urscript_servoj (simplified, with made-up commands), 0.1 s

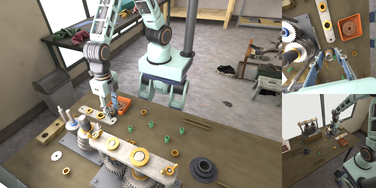R joints 17 24 18 111 -10 47 -85, 477 -18 120, 0 0 -100, -100 -1 0, 45. Torso joints 405. Base. Camera 855 392 649, -64 -42 -64, -50 87 -7
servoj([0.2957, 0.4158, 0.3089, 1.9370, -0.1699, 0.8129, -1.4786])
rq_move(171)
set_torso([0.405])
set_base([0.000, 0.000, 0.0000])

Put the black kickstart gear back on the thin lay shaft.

servoj([0.3292, 0.4098, 0.3119, 1.8245, -0.1545, 0.9300, -1.5338])
rq_move(189)
